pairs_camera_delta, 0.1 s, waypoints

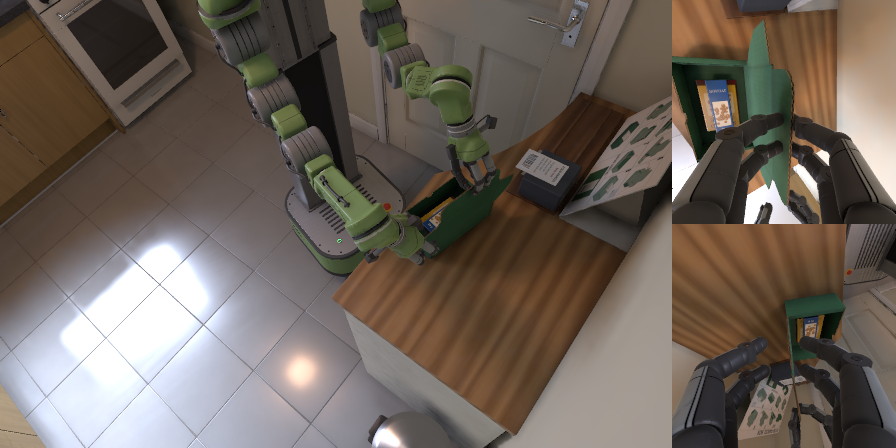R 194 37 1078, 52 12 85, -51 -75 42, 35, tips 18 -26 147, 18 25 146, -18 25 147, -18 -26 147. L 330 -91 1088, 38 74 55, 45 37 -81, 0, tips 18 7 146, 18 -7 146, -18 -7 146, -18 7 146. Base. Camera 1962, -14 -50 -85

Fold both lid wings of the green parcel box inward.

R: position x=+1 y=+1 z=+0 rotation rx=+0.0 ry=+0.0 rz=+0.1 grip=-1 index index_x=+0 index_y=+0 index_z=+0 middle middle_x=+0 middle_y=+0 middle_z=+0 ring ring_x=+0 ring_y=+0 ring_z=+0 | L: position x=-3 y=+1 z=+11 rotation rx=-3.2 ry=+2.0 rz=-0.7 thumb thumb_x=+0 thumb_y=-14 thumb_z=-7 index index_x=+0 index_y=+18 index_z=-9 middle middle_x=+0 middle_y=+19 middle_z=-9 ring ring_x=+0 ring_y=-18 ring_z=-9 | base forward=+0 left=+0 turn_left=+0.0
